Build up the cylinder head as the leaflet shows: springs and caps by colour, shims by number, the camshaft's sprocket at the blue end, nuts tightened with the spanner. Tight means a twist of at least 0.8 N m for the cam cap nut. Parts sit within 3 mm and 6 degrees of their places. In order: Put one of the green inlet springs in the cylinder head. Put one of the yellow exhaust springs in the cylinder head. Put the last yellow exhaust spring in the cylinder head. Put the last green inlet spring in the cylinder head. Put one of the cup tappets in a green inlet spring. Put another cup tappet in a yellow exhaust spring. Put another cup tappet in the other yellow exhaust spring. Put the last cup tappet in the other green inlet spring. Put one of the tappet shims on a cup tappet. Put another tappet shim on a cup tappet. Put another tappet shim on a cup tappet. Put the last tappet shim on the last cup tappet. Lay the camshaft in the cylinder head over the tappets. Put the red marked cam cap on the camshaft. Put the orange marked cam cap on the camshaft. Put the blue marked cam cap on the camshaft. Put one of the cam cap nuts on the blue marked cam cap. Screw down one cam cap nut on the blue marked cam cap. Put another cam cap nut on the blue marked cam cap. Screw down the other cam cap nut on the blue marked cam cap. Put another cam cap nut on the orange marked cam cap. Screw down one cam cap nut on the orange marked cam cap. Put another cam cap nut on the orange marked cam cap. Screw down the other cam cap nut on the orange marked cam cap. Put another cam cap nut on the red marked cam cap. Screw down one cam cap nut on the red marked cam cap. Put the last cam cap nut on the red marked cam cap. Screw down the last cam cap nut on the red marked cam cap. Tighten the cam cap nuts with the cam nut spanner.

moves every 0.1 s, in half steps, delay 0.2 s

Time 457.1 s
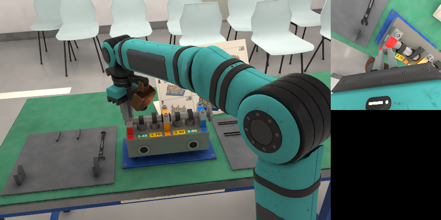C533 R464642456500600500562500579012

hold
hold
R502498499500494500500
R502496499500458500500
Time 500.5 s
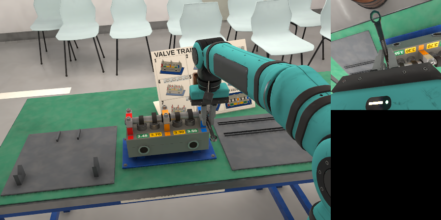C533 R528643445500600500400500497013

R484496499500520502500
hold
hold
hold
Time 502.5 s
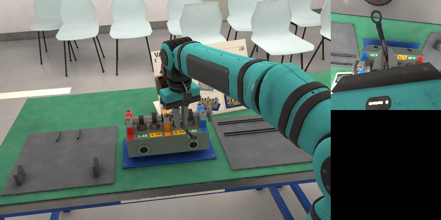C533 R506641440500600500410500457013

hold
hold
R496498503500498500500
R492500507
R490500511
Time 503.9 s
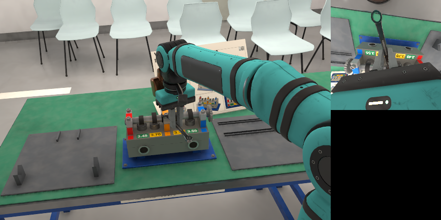C533 R503643444500600500410500457013

R484496491500528500500
R482496491499528502500
R482496492499530502500
R481498493499530502500
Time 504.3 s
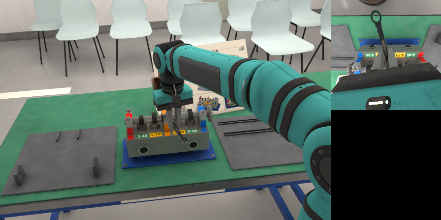C533 R501643443500600500404500472013

R481498494500528502500
R485496495500520502500
hold
hold
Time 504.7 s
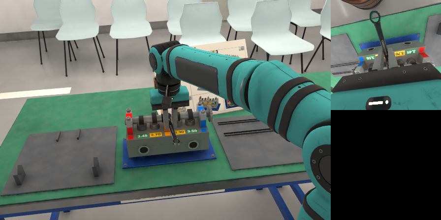C533 R498643442500600500401500488014

hold
R500496498500492502500
R506496499500484502500
R509496493500484502500
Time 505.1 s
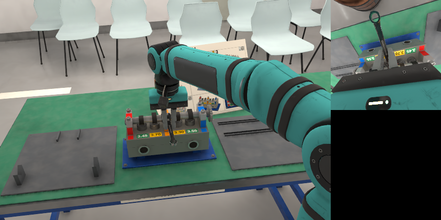C533 R498643442500600500401500490014

R510498487
R511496480
R510492475500496500500
R503478480500492500500
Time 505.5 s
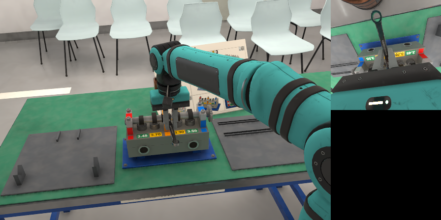C533 R499643440500600500401500483013

R490466490500486500500
R462462499500474500500
R432468504500460500500
R410484504500448500500
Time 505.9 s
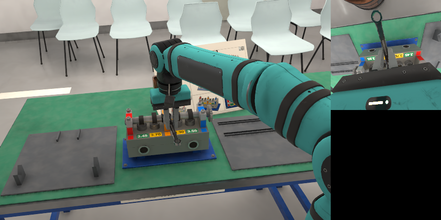C533 R498638438500600500403500475013

R406498505500446500500
R425518503499454502500
R450530500499466502500
R477530499501480503500
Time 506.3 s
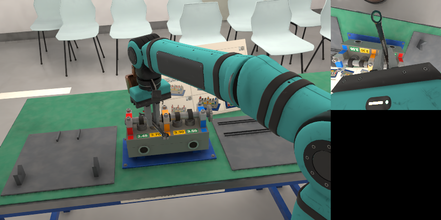C533 R482637439501600500416501446013

R491522499
R500512497
R501504498500500500500
hold
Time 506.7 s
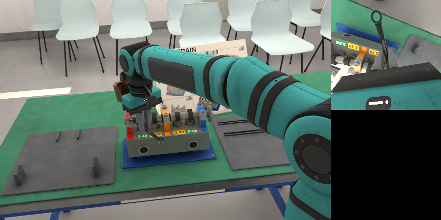C533 R479642440500600500421500439013

hold
hold
R499496502
R494496505
R488496509
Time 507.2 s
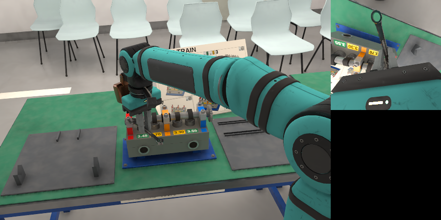C533 R479643440500600500421500439013

R487498510
R488498509
R491496506
hold
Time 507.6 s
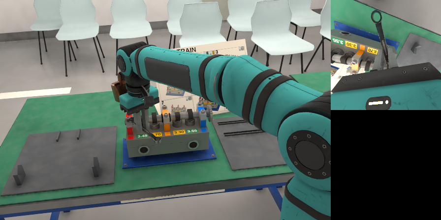C533 R476643442500600500421500439013

R500496500
hold
hold
R496496495500510500500
R492496491500520500500
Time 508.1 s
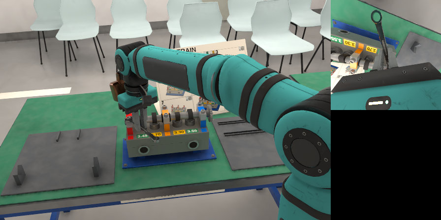C533 R475643442500600500421500439013

R487496488500528500500
R486498488500530500500
R486498489500530500500
R484496488500530500500
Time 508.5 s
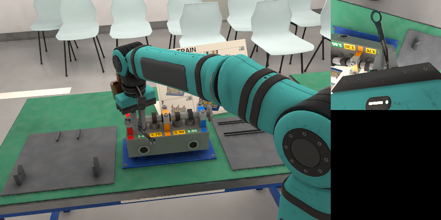C533 R473642441500600500413500451013

R483496489499530502500
R483496490499528502500
R488496493499520502500
hold
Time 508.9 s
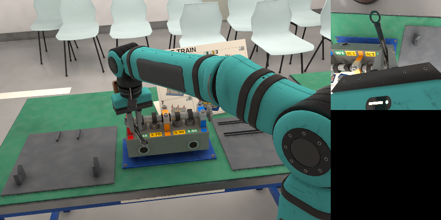C533 R471642440501600500405501467014

hold
hold
R502496499499492502500
R506496500499484502500
R510496495499484502500
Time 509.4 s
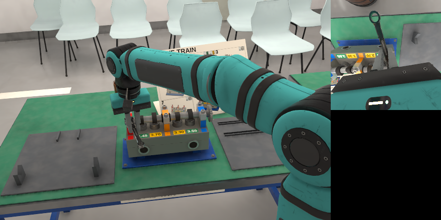C533 R470643440501600500404501471014

R514498490
R515496482
R516490480
R507474488500496500500
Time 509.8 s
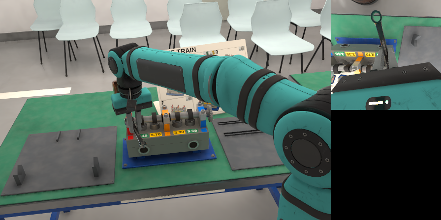C533 R472643439500600500407500464013

R492460503500488500500
R466456525500462500500
R447462543500436500500
R433472554500416500500
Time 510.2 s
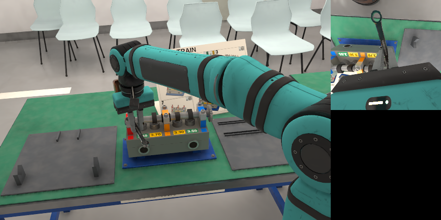C533 R472638438500600500409500459013

R431482558500412500500
R429488558500410500500
R429492559501412502500
R428494558501410502500
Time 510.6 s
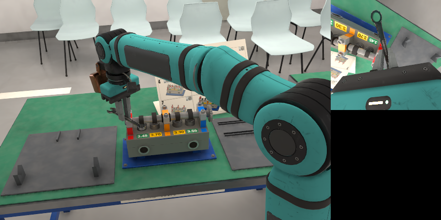C533 R460634448501600500440500420013

R430496559501412502500
R431504556500410500500
R434516555500412500500
R443538547500410500500
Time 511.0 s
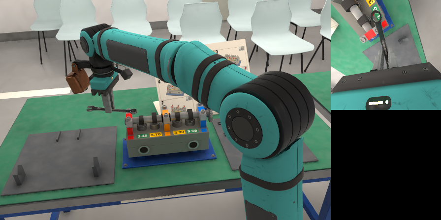C533 R447633459500600500492500400013

R455560537500412500500
R468576524500410500500
R478584516500410500500
R485588512499410502500
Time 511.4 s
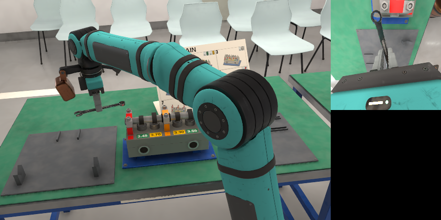C533 R437641467500600500546500411013

R490590509499412502500
R494590505500412500500
R495590503500412500500
R498590501501412502500
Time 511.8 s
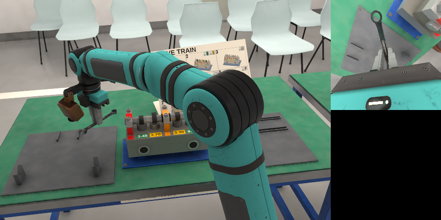C533 R434658470500600499586500449013

R500586500501416502500
R502572500500440500500
R500556498500468500500
R500536498
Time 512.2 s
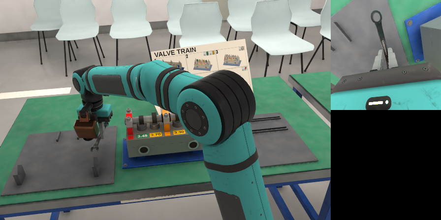C533 R433674470500600500600500501013

R500522498
R502508498
hold
hold
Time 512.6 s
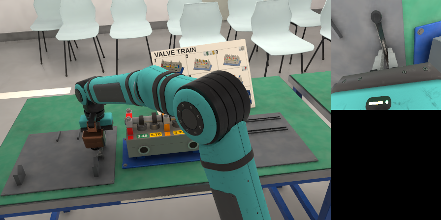C533 R433682470500600500600500509013

R502496498
hold
R502498498500500500521
hold
hold
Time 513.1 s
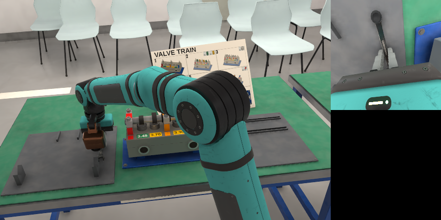C533 R433682470500600500600500509014

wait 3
R502492498
R502478498
R502456498
R500428498
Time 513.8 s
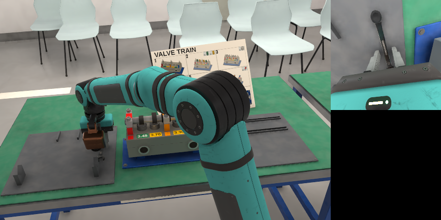C533 R433682470500600499600500509034

R500404498
R500384498
R502376498
R502382498
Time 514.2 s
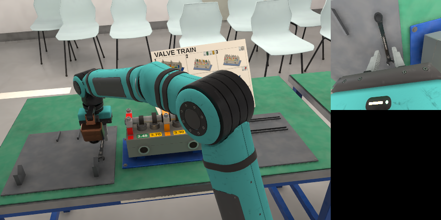C533 R433669470500600499600500509034

R502398498
R502426500
R502450500
R502474498
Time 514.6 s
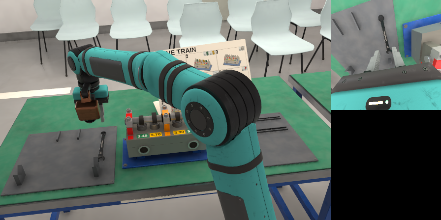C533 R433649470500600500600500509034

hold
hold
hold
hold
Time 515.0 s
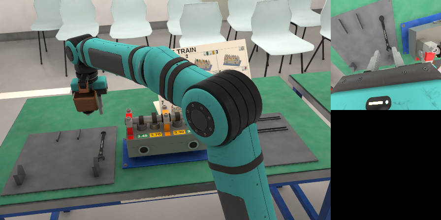C533 R433644470500600499600500509034

hold
hold
hold
hold
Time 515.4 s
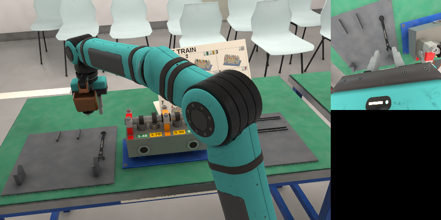C533 R433645470500600499600500509034

hold
hold
hold
hold
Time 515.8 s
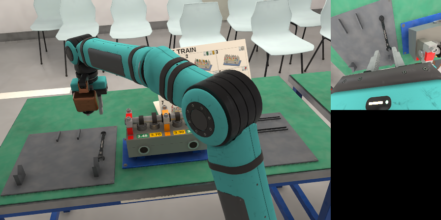C533 R433645470500600499600500509034

done
